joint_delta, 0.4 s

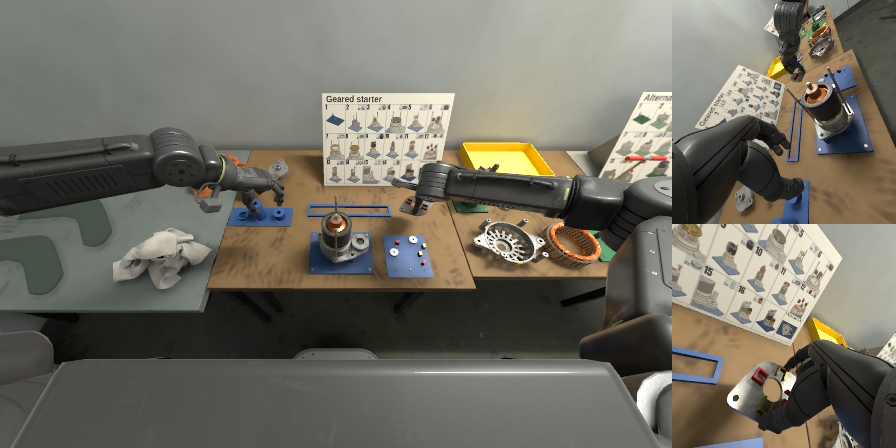R joints 82 50 -105 107 39 -75 101, 543 -244 111, 0 0 -100, 87 -50 0, 41, tips 12 2 105, 13 74 105, 6 37 54, -8 34 48, -18 34 43. L joints 105 64 -114 124 87 -40 4, 449 160 216, 0 0 -100, -57 82 -1, 39, tips 13 -14 104, 20 -65 105, 5 -66 105, -8 -34 56, -18 -33 50. Torso joints 746. Base. Head 0 56. Camera 125 0 624, 56 0 -83, 0 -100 0

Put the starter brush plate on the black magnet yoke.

R551505497605520530400485t501516500i501483499m500501499r499501499l500501500 L501500501500501499500499t500500500i500500500m500500500r500500499l501500500 T499 B500500500 E500499
